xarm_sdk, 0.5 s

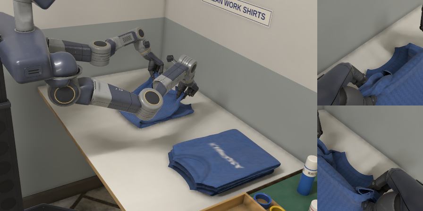R 683 -83 897, -21 25 -95, 95 28 -14, 0, tips 19 41 123, 25 54 126, 5 47 123, -10 43 56, -22 42 51. L 682 132 898, -21 -25 -95, -95 28 14, 0, tips 16 -43 122, 19 -58 126, 5 -54 125, -10 -43 56, -22 -42 51. Base. Camera -310 -1312 1692, 51 72 -47, 83 -55 7
right.set_servo_cartesian([683.0, -83.0, 897.4, -171.7, -17.1, 104.2])
right.set_gripper_position(0)
right.move_thumb(19.1, 41.0, 122.9)
right.move_index(25.4, 53.9, 126.2)
right.move_middle(5.0, 46.7, 123.1)
right.move_ring(-9.9, 42.6, 55.9)
right.move_little(-21.9, 41.9, 50.9)
left.set_servo_cartesian([682.4, 132.1, 898.1, 171.7, -17.1, -103.8])
left.set_gripper_position(0)
left.move_thumb(16.2, -43.4, 121.8)
left.move_index(19.2, -57.7, 125.7)
left.move_middle(5.3, -54.2, 124.9)
left.move_ring(-9.8, -42.7, 55.9)
left.move_little(-21.8, -42.0, 51.1)
base.move(0.0, 0.0, 0.0)

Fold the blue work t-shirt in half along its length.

right.set_servo_cartesian([704.0, -82.9, 877.0, -169.6, -17.7, 103.7])
right.move_thumb(20.1, 74.9, 103.8)
right.move_index(18.2, 32.4, 116.0)
right.move_middle(4.9, 33.8, 114.9)
right.move_ring(-10.2, 42.4, 56.0)
right.move_little(-21.3, 41.8, 50.9)
left.set_servo_cartesian([703.0, 132.7, 877.0, 169.6, -17.4, -102.8])
left.move_thumb(19.8, -73.5, 104.7)
left.move_index(19.7, -36.0, 115.8)
left.move_middle(5.2, -36.8, 114.3)
left.move_ring(-9.8, -42.6, 56.0)
left.move_little(-21.2, -41.2, 51.8)
base.move(-0.1, 0.0, 0.0)
